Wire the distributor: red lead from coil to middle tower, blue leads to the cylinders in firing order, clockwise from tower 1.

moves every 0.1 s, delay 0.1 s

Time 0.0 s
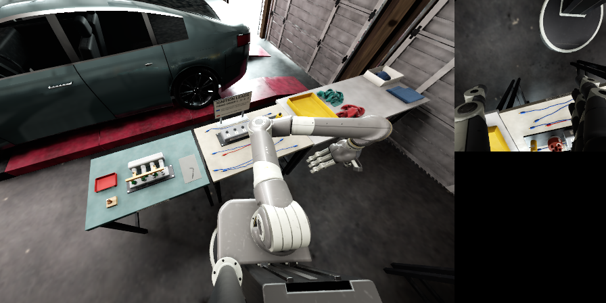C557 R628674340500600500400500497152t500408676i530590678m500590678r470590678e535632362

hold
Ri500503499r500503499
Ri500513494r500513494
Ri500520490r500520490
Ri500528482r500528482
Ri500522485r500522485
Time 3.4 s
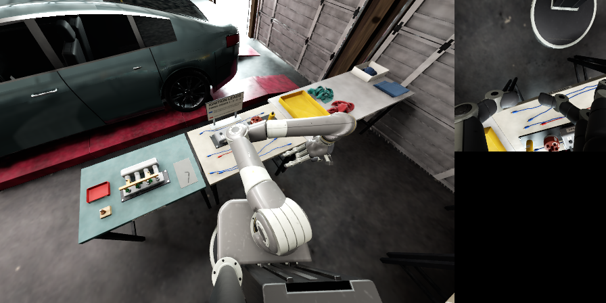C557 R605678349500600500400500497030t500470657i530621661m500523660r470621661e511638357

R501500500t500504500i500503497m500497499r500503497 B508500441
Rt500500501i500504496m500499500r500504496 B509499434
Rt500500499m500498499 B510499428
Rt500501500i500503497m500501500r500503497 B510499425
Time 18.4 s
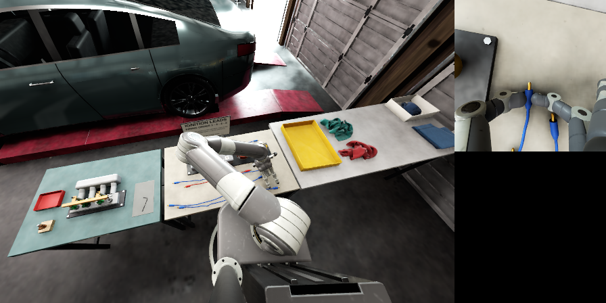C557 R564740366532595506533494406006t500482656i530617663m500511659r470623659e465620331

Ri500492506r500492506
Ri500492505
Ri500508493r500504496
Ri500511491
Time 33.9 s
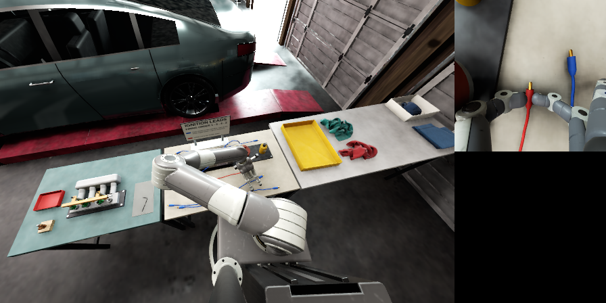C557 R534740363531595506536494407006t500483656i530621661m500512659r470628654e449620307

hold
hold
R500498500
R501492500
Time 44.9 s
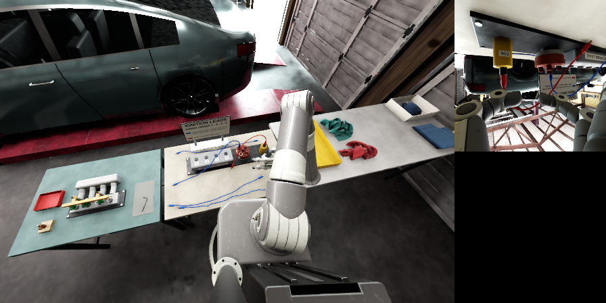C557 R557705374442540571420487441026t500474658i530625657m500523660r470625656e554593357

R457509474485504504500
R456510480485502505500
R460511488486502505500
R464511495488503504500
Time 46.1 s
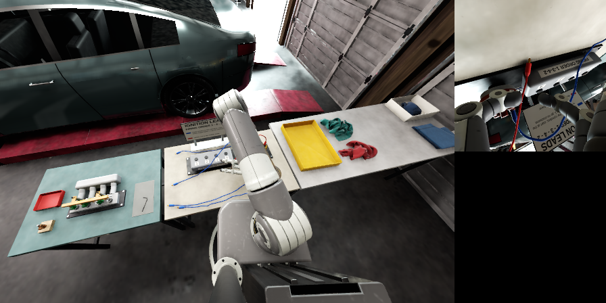C557 R514719365451567556413458475026t500474658i530625657m500523660r470625656e497590349

R486516502496507496500e472501486
R488516501498506495500e475503487
R494513501500506494500e478504488
R498510500501507494500
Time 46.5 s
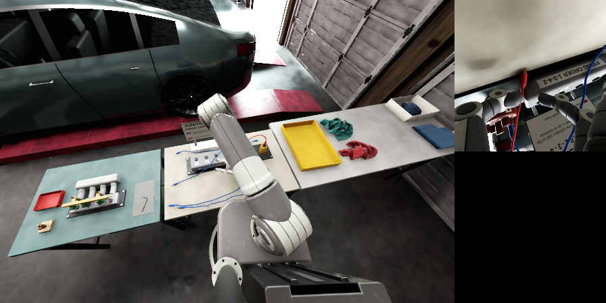C557 R509726366461572557409462485026t500474658i530625657m500523660r470625656e486592344

R500508500502507493500
R500508499501506493500
R500505499501504496500
hold
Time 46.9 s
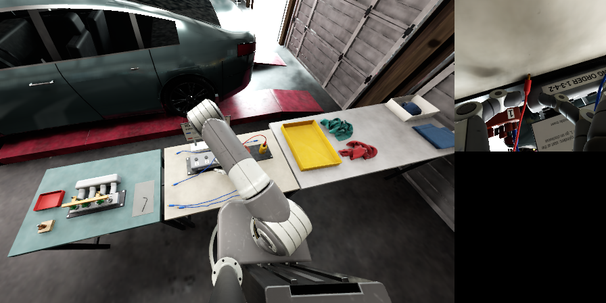C557 R509729366473574562405471493026t500474658i530625657m500523660r470625656e480593340

R500500500
hold
R499501501
R499504504498499500500
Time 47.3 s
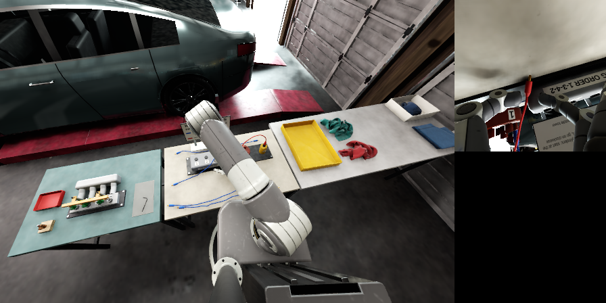C557 R509729366474574562404471494026t500474658i530625657m500523660r470625656e480593340

R498508508496498501500
R498509509496499501500
R498508508
R497507507499499500500e499504501
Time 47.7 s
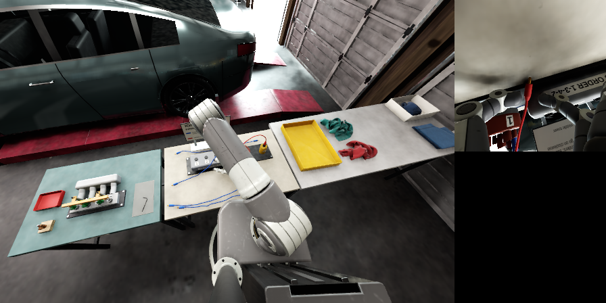C557 R508733369472576559405470494026t500474658i530625657m500523660r470625656e483593342

R497507506
R498506504
R499504503
hold
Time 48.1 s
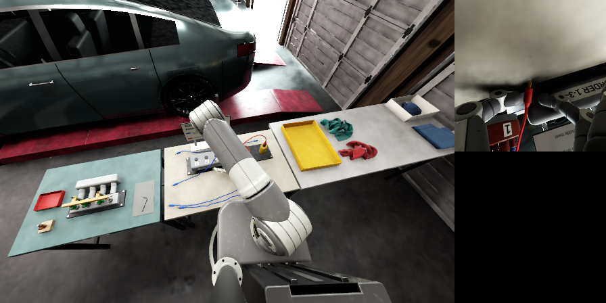C557 R507736371472576558405470493026t500474658i530625657m500523660r470625656e483595342

hold
hold
Rt500500501
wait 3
Rt500505500m500495500
hold
Rm500495500
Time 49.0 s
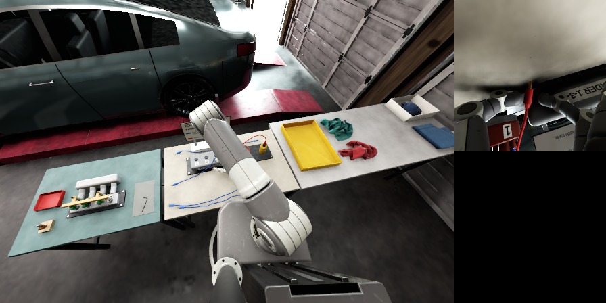C557 R507736372472577558405470493022t500476658i530625657m500521660r470625656e483595342

Rt500503500m500495500
R501500500t500503500m500495500
Rt500503500m500495500
Rt500504500m500495500
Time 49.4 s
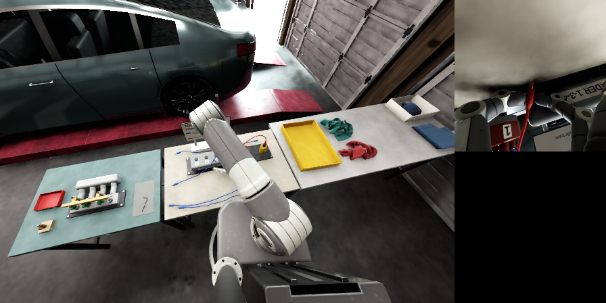C557 R507736372472576558405470493012t500480658i530625657m500516660r470625656e483595343

Rt500501499i500499500m500496498r500499501
Rt500507496i500496503m500487492r500494505
Rt500512492i500493506m500479486r500493506
Rt500513491i500492506m500478485r500492506
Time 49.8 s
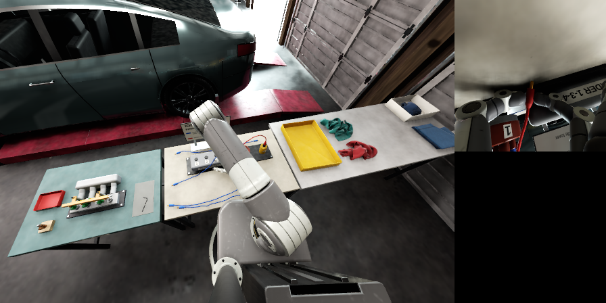C557 R507736372472576558405470493008t500482657i530622659m500513660r470622659e483595343

Rt500514492i500492506m500477486r500492506
Ri500492506r500492506
R500500500i500492505r500492505
Ri500492505r500492505
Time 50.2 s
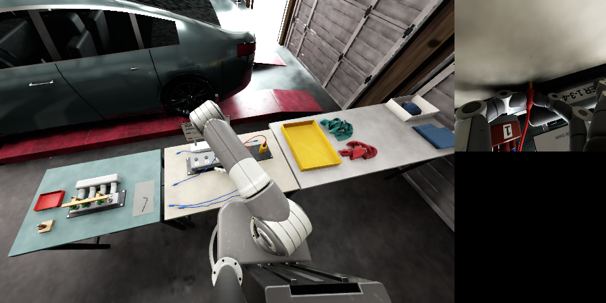C557 R507736372472576558405470493007t500482657i530613666m500512659r470615664e483595343

Ri500513490r500512490
Ri500513490
Ri500513490r500513489
Ri500508493r500507494
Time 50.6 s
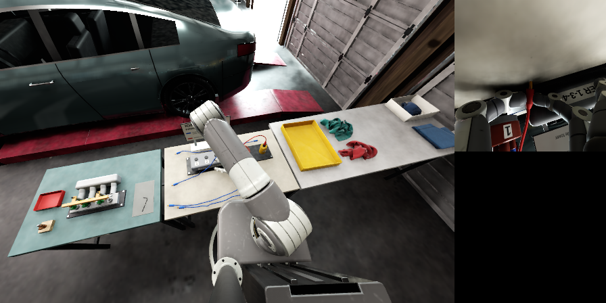C557 R507736372472576558405470493007t500482657i530620661m500512659r470624657e483595343

Ri500504497r500501499
Ri500503498r500498502
Ri500501499
hold
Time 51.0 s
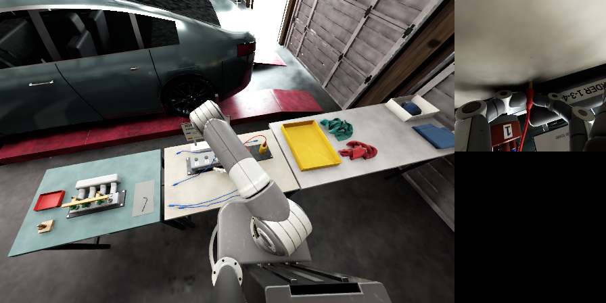C557 R507736372472576558405470493007t500482657i530626656m500512659r470627655e483595343

hold
hold
R501496497
R503491494
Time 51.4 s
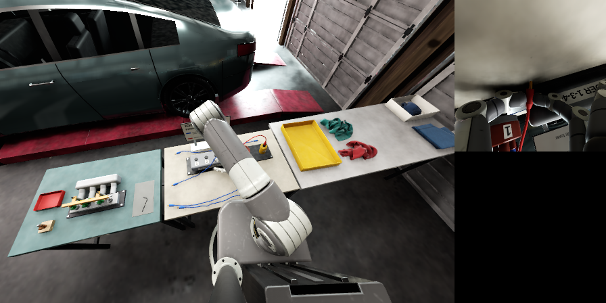C557 R507736371472576558405470493007t500482657i530621660m500512659r470626656e483595342

R506483493501497501500
R508477494503494503500e508492502
R509475496505492503500e509495504
R509475500506491503500e511496506
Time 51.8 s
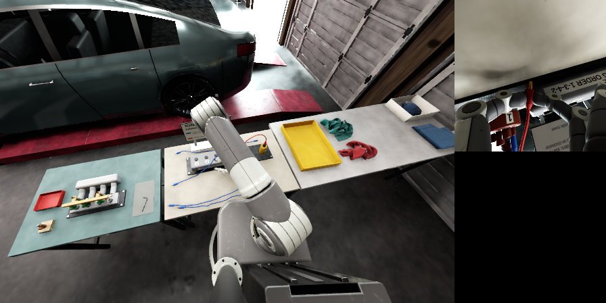C557 R509728369467574558406468487007t500482657i530621660m500512659r470626656e485590343

R509475503507490502500
R509476503508490502500
R509476506509490502500
R509476508511490502500e517500510
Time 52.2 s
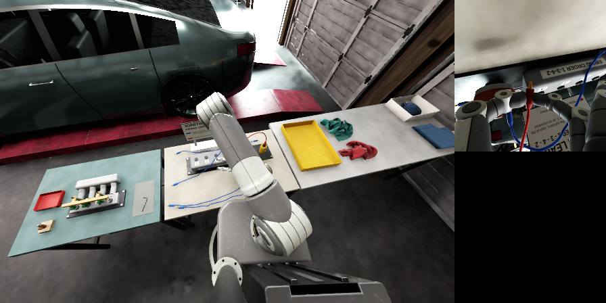C557 R513717370456567560410468470007t500482657i530621660m500512659r470626656e492588346

R510477510512491501500
R509478512512491501500
R509481516512491500500
R510486520513492499500
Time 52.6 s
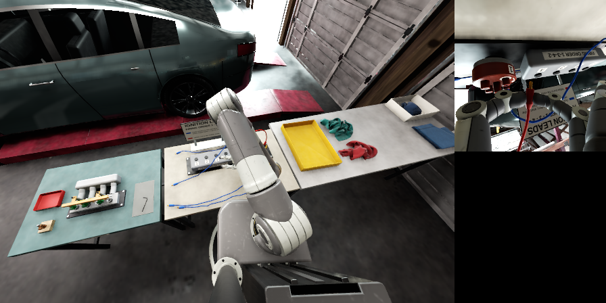C557 R517706375447556564416474452007t500482657i530621660m500512659r470626656e501587350

R510488523515493499500
R510489524515493499500
R510490525515494499500e524508510
R510491525515494499500e524509510
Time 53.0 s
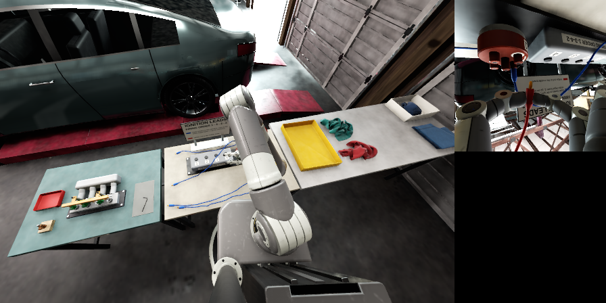C557 R521701385441542568421488439007t500482657i530621660m500512659r470626656e511589354

R509492523514494499500e525507509
R508493519512495500500e524505507
R504495511507497500500
hold
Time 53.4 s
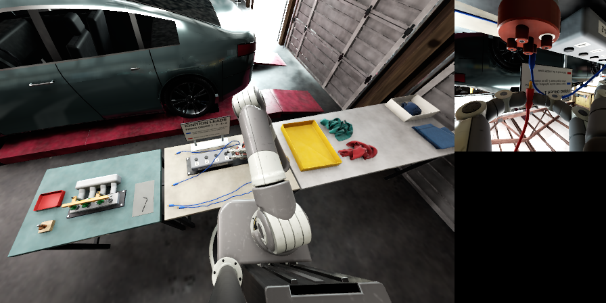C557 R524697394435530570427501432007t500482657i530621660m500512659r470626656e520592357

hold
R500500500500500500500
R501502500
R500507500499500499500
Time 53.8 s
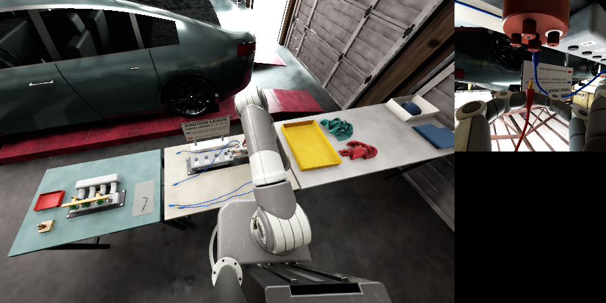C557 R524697394435529570427502432007t500482657i530621660m500512659r470626656e520592357

R499514500498500497500
R499520500497499496500
R500522500497499495500
R501519500498500496500
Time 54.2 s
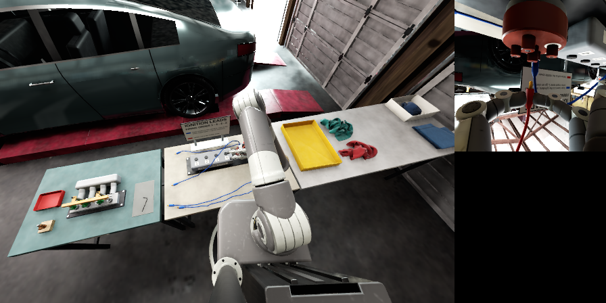C557 R524704394436534569428503431007t500482657i530621660m500512659r470626656e517597358

R500514500498500498500e492512501
R499510499
R499506499
R500504500
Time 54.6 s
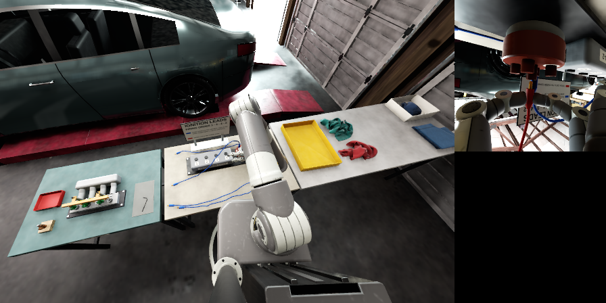C557 R524710394436537568428504430007t500482657i530621660m500512659r470626656e515601358

R501504500
R500503500500500499500
hold
hold
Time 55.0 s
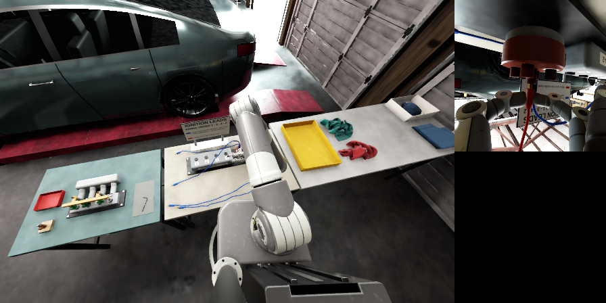C557 R524711395437538568428504431007t500483657i530621660m500513659r470626656e515602359

hold
hold
R500504500
R500506500
R500508500
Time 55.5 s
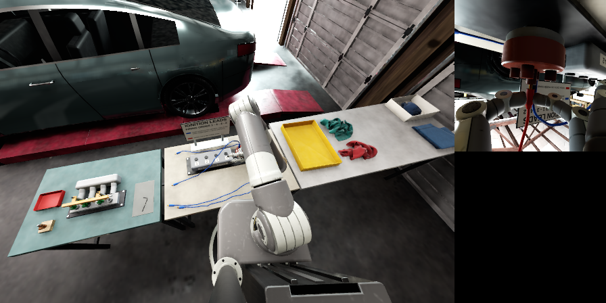C557 R524712395437538568428504431007t500483656i530621660m500513659r470626656e515602359

R500508500
R499510500
R499512501
R499511501
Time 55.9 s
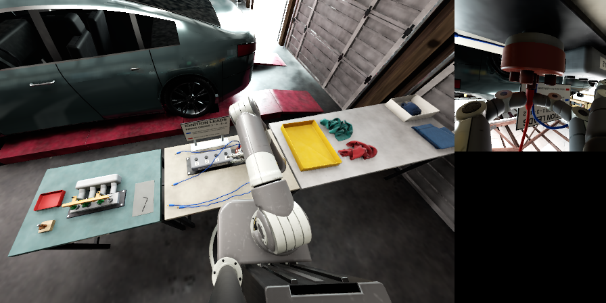C557 R524713395437538568428505431006t500483656i530621660m500513659r470626656e515604360

R500509499
R501510498
R502509498
hold
hold
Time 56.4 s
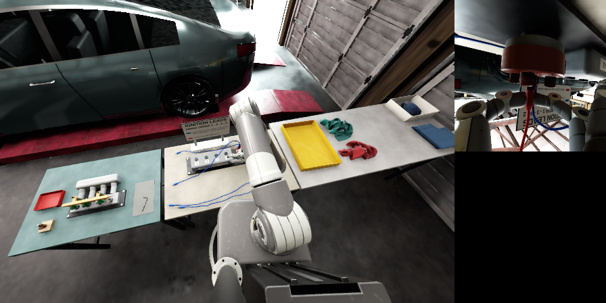C557 R524713395437538568428505431006t500483656i530621660m500513659r470626656e516604360

R500509499
R500509500
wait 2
R500506500
R500503500
R500501500
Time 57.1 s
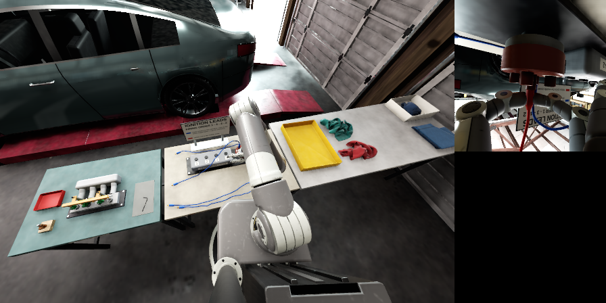C557 R524713395437538568428505431006t500483656i530621660m500513659r470626656e515603359

R500500500
Re498504500
hold
hold
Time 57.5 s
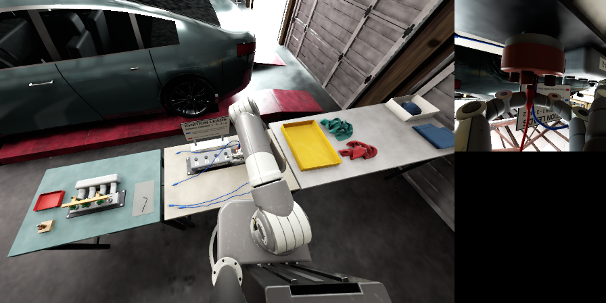C557 R524713394437538568428504431007t500483656i530621660m500513659r470626656e515604359

Rt500510495i500504497m500482490
R500502501t500503498i500502499m500493497
Rt500499500i500499500m500500501
Rt500498500i500498502m500501500
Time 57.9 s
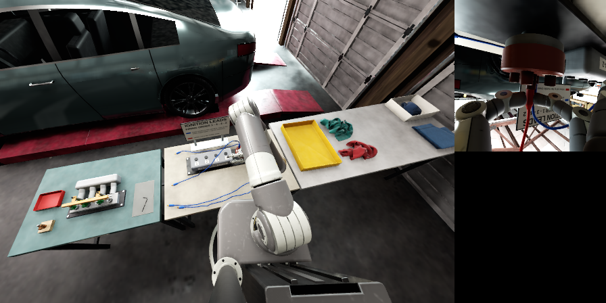C557 R524713395437538568428504431009t500482656i530622660m500514660r470626656e515604359

Rt500497500m500502500
Rt500496500m500503499
Rt500491502i500504496m500509500
Rt500494501i500504496m500510500r500499501
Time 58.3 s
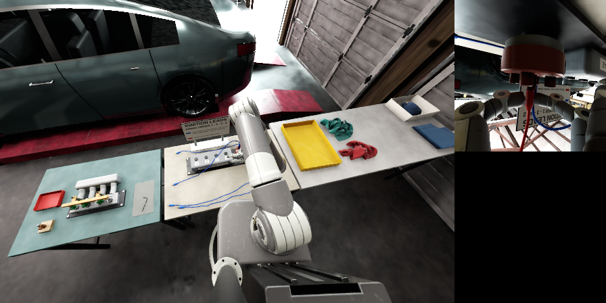C557 R524713395437538568428504431017t500478657i530620661m500518659r470626656e515604359

Rt500497501i500504496m500507501
R501499499m500502501
R504495495i500503497
R509491491m500499500
